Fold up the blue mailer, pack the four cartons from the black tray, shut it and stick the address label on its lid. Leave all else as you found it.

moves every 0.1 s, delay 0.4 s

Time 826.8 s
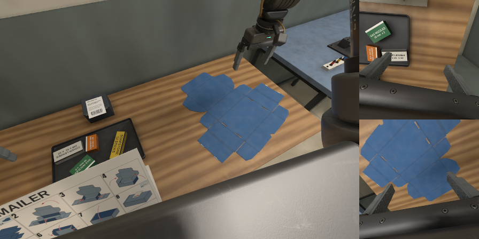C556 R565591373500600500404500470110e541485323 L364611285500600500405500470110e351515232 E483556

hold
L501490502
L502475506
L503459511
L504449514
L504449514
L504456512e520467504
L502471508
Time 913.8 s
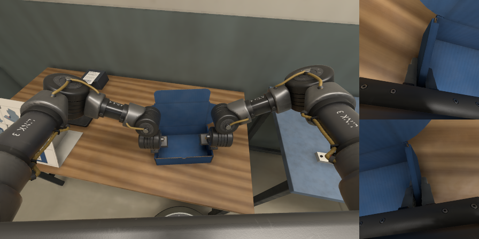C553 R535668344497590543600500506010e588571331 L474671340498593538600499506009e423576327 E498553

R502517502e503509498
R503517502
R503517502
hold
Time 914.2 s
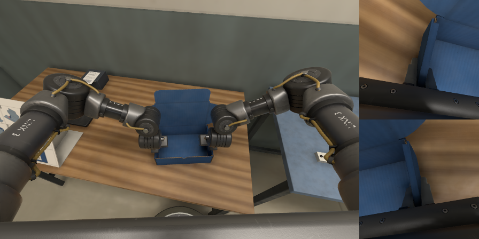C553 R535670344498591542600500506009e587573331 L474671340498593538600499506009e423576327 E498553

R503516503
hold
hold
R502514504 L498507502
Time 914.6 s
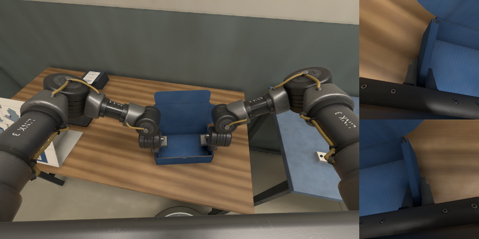C553 R535671344498592539600500506010e588573331 L474671340498593538600499506009e424576327 E498553

R501507502503500500500 L499503502502500500500
R499500501501500500500 L499500503500501500500
R494499503501503500500 L495499510500503500500
R487498505501506500500 L488499519501506500500
R481499505501509500500 L482500525501509500500e472489498
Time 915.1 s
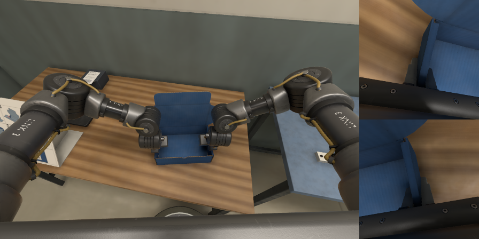C553 R535671344498592538600500506009e588573331 L474671340498593538600499506009e424576327 E498553

R477499506501511500500 L479500530500510499500
R474500508501512500500 L478501534500511499500
R472500509501512500500 L477501536500512500500
R471500508501513500500 L477501537501513500500
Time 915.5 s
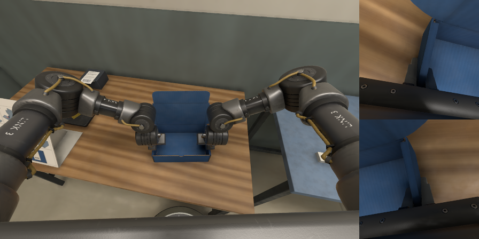C553 R532670344500592538600500500009e584572331 L471670343500593538600500500009e419574326 E498553

R470500508501513500500 L478501536501513499500
R471500507501512500500e458497499 L479501534501512499500
R473500507501511500500e457493498 L481501532501511500500
R476500507501510500500e463494497 L484501528501509500500
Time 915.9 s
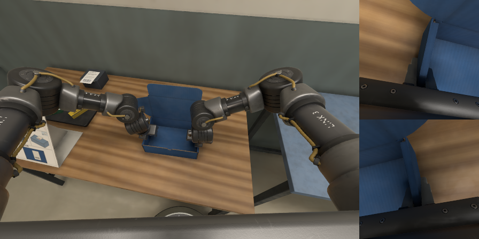C553 R522670346506592538599500484009e571574332 L463670357507593537599500483009e408570324 E498553

R480501505501508500500 L487501523500507500500
R488501503501505500500 L493502514500504500500
R495502502 L498503506
hold
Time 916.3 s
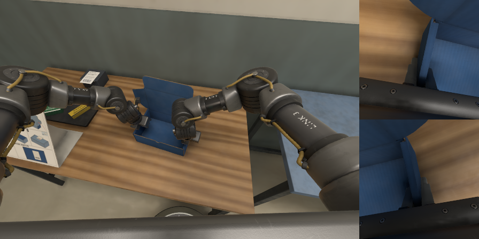C553 R512671349513592536594500467009e555574331 L455670370513593535594499466009e402567322 E498553

hold
R500501500501499500515 L501502501500500500515
R499497499500500500500 L501498501
R496482494e490478503 L498485496
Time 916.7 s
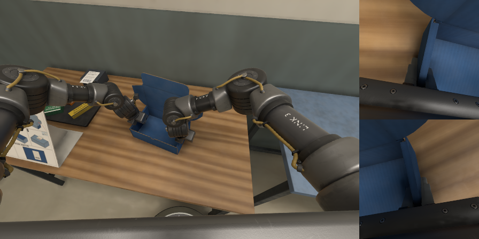C553 R507671350515593535592500461009e548574330 L452671374515593534592499460009e401567322 E498553

R494465488e484457505 L495469489
R492449481e479440504 L492454483
R496442477500501500500e482434502 L491446480e477458493
R511440480498505502500e501433501 L493440483
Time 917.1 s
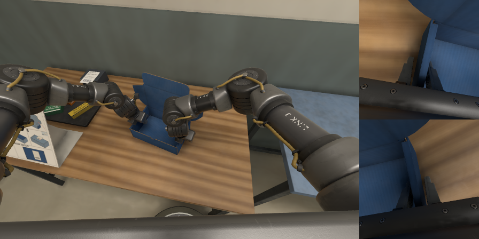C553 R507670349514593534592500461024e548574330 L452670374515593533592500460024e402566322 E498553

R529441484495510504500e524429501 L496436489499500500500
R544444488492514505500e547436501 L500434495
R550444489491515506500e563444498 L502431499
R552445489491516507500e573454493 L501430499
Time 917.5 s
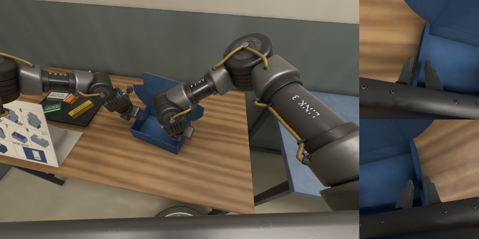C553 R505650342514593535592501460024e542553332 L449652368515593534592500460024e394555320 E498553

R551446489491516507500e578459487 L500430500
R551446489491516507500e578461479 L500430500
R551446490491516507500 L500433500
R551446490491516507500 L501444500
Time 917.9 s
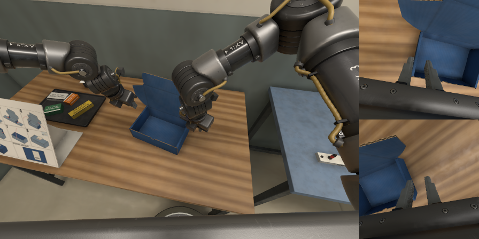C553 R521628337512596524583503444024e557529332 L448626366515593534592499460024e389536316 E498553

R549448490491516506500 L500457500
R542455491492514505500e553472459 L500475500
R532465493493510504500e536475464
R517479496496506503500
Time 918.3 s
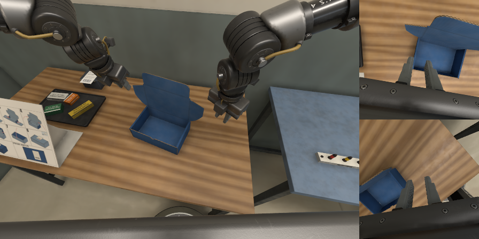C553 R541607334506599511569504428024e587513325 L448599366515593534592499460024e388519311 E498553

L499501501
R501499500
hold
hold
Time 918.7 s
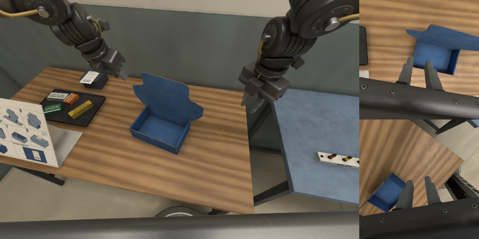C553 R556591331500600501556501417024e609503310 L448590366515593533592500460024e388512308 E498553

hold
hold
R500499499 L500499498
hold
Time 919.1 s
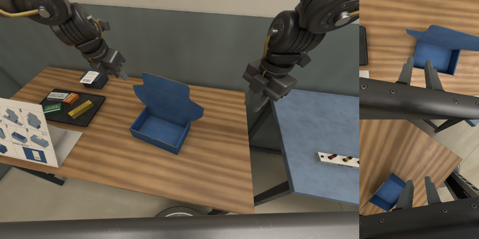C553 R557590330500600500555500416024e611502307 L448590366515593533592499460024e389512308 E498553

hold
hold
B499500502
B492500511
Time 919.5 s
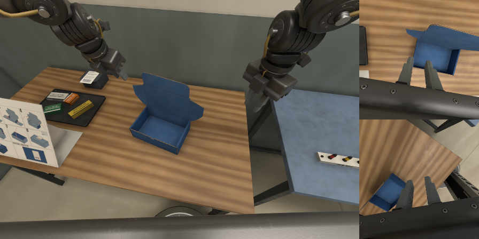C553 R557590330500600500555500416024e611502308 L448590366515593533592499460024e389512308 E498553

B480500526
L498498496 B468499542
R497497494 L496497493 B458498555
R496496494 B451497564
L498499497 B446497570
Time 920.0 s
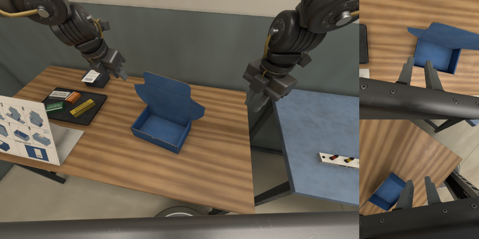C554 R556590330499600500555500416024e612501306 L448590365515593533592499460024e389512308 E498553

B446497570
B446497568
B452497562
B460498552
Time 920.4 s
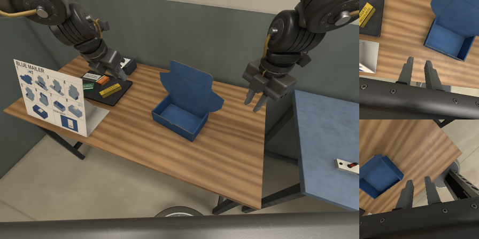C553 R556589330500600500555500416024e614501308 L448590365515593533592499460024e391512314 E498553

B471499537
L502502504 B483499520
R504503505 L504502506 B495500508
L505502505 B506500505
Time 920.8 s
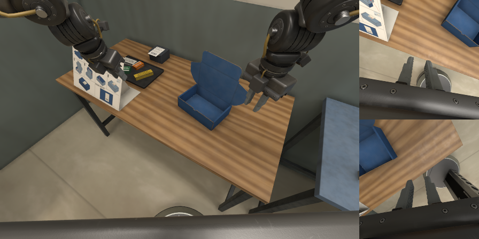C553 R556589330500600500555501416024e613501308 L448590365515593534592499460024e390512313 E498553

B515500510
B523500518
B531500525
L496501502 B539501531
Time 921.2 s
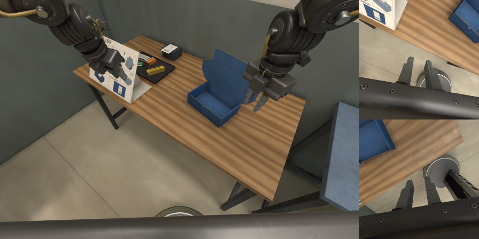C553 R557589331500600501555501416024e611501308 L448589366515593534592499460024e388512308 E498553

L498501502 B546501537
B552502540
L500501501 B559502545
B563502548
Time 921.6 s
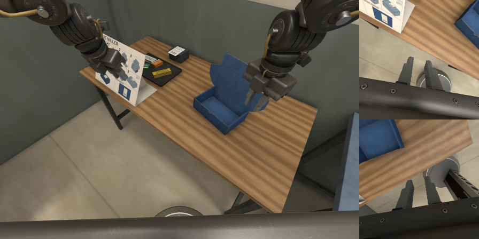C553 R557589331500600501555501416024e613502305 L448590366515593534592500460024e390512308 E498553

B565503550
R498500500 B569503555
L498500500 B570503554
B571503554
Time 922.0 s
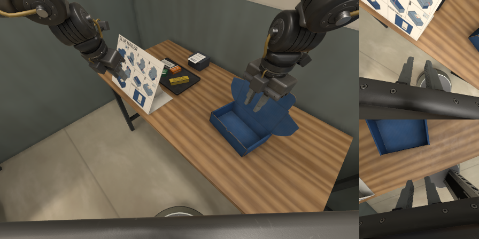C553 R556590330499600500555501416024e612502303 L448590366515593534592500460024e389512306 E498553

B571504555
B568504553
B566503550
B561503545
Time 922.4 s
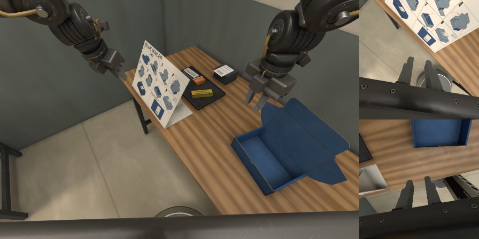C553 R556590330500600500555501416024e613502302 L448590365515593533592500460024e390512306 E498553

B557503544
B552502539
L500499498 B546502533
B537501529
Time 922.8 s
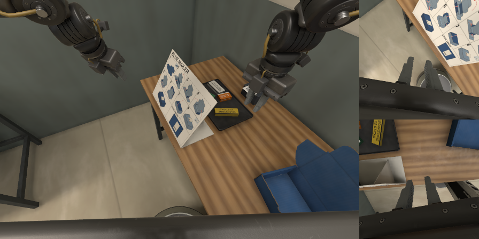C553 R556590330500600500555500416024e613501302 L448590365515593533592499460024e390512305 E498553

R501499498 B529501523
B522501516
L502498497 B514501510
hold
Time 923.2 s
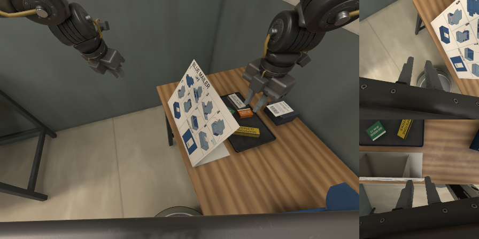C553 R556590330500600500555500416024e612501303 L448590365515593533592499460024e389512306 E498553

B500500496
B499500490
R501499498 B500500483
B500500476
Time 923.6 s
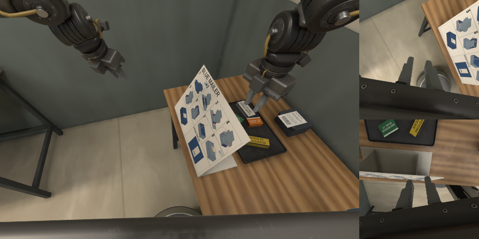C553 R557590330500600500555500416024e612501307 L448590365515593533592499460024e389512307 E498553

R501501501 L501501502 B500500469
B500500463
B500500457
B500500450
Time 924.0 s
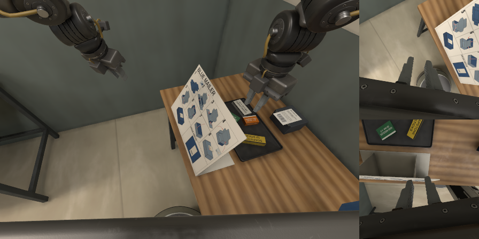C553 R557589330500600500555501416024e611502309 L448590366515593534592499460024e388512307 E498553

R501499499 L501499499 B500500445
B500500440
R501500500 B500500436
L501500500 B500500431
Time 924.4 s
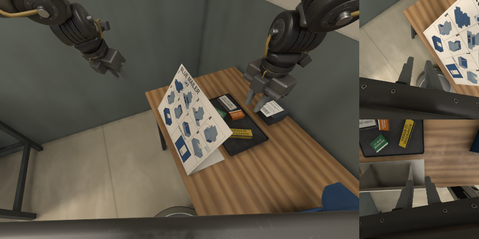C553 R557590330500600500555500416024e610502309 L448590366515593533592499460024e387512306 E498553

B500500428
R501500499 B500500424
L501499500 B500500420
B500500419
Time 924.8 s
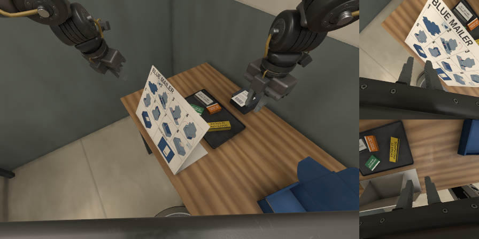C553 R557590330500600500555500416024e610501310 L448590366515593533592499460024e387512305 E498553

L501499500500501500500 B500500418
L500500499 B500500416
B500500415
B500500413
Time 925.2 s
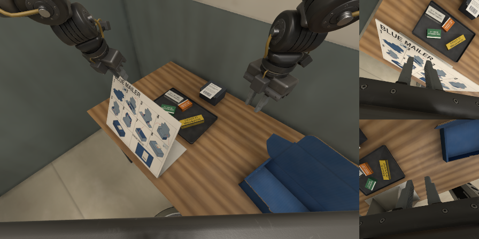C553 R557590330500600500555500416024e609502311 L449590366515593533592499460024e386512304 E498553

B500500415
B500500416
B500500418
B500501419
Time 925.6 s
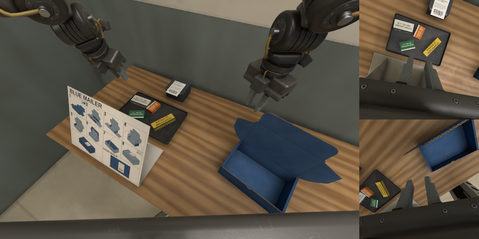C553 R557590330500600500555500416024e609502311 L449590366515593533591499460024e386512304 E498553

B500501423
B500501425
B500501429
B501501433
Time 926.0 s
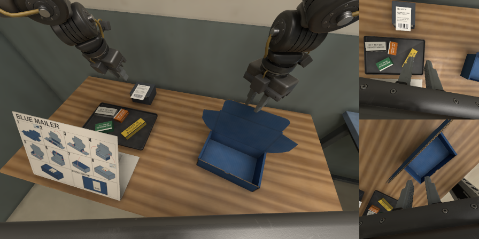C553 R557590330500600500555500416024e609502310 L449590366515593533591499460024e386512305 E498553

B501501437
B500501443
B500501448
L499499499 B500501455
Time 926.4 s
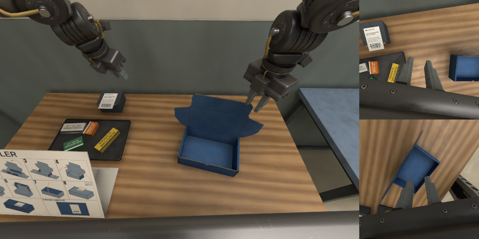C553 R557590330500600500555500416024e610502310 L449590366515593533591499460024e386512305 E498553

L498499499 B500501460
R499500500 B500501467
B501501473
B501501480
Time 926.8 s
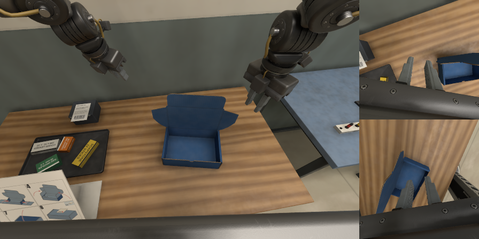C553 R557590330499600500555501416024e610502309 L449590366515593533591499460024e387512306 E498553

L499500500500499500500 B500501486
R498499500 L498500499
R499499500
hold
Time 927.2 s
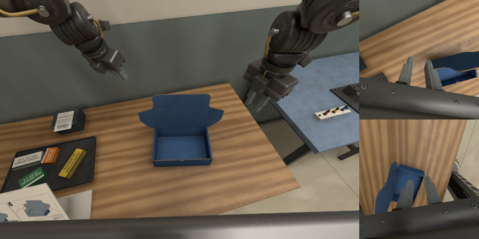C553 R557590330500600500555501416024e611502308 L448590366515593533591499460024e388512307 E498553

hold
hold
hold
L501500500
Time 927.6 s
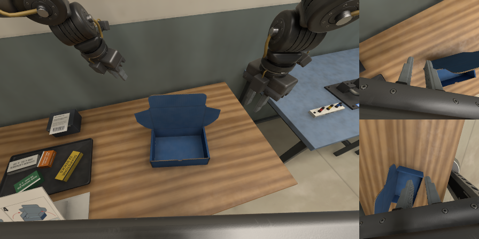C553 R557590330500600500555501416024e611502308 L448590365515593533592500460024e388512308 E498553

hold
hold
hold
hold
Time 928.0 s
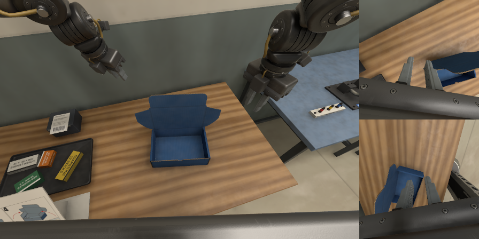C553 R557590330500600500555500416024e611502307 L448590365515593533592499460024e388512308 E498553

R499514500 L488511491499499500540 B500500500
R498529499 L474522480499498500540
R497545499 L460534471498496501540
R495553499 L453540466498496501540
R495558499500499500500e491536524 L450544463498496501500
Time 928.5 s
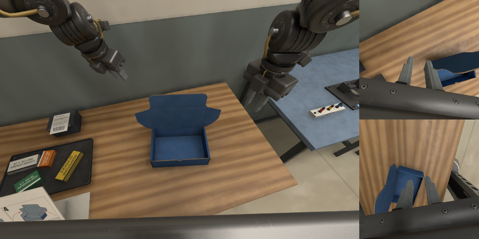C553 R557590330500600500555500416024e612502307 L448590365515593533592499460024e388512308 E498553

R497556499 L451543463498496500500
R498547499 L451543462498495501500e460529466
R498535498 L451543462497495501500e464529464
R499520499 L451543462497496501500e466529460
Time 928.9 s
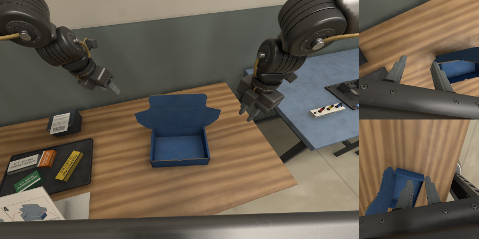C553 R556605330500600500555500416024e610512315 L435601356513594532593500464058e376520302 E498553

L451543462498496501500e466533454
L451543462498496501500e469538451
L450543462498495501500
L450542462498495501500
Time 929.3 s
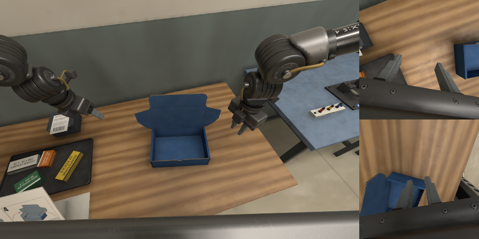C553 R555624330500600500555500417024e607524322 L415619341510595530595499470070e360532289 E498553

L452542463498495501500
L459535469498496501500
L468527476
L482515486
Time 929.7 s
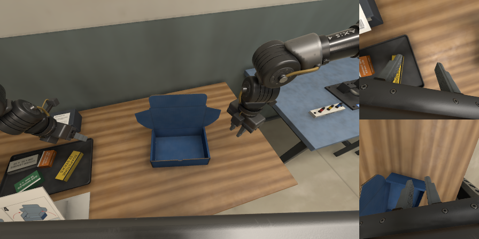C553 R555626330500600500555500417024e607526322 L396636326508596528597500475070e348546270 E498553

L493506495500499500500
hold
hold
hold
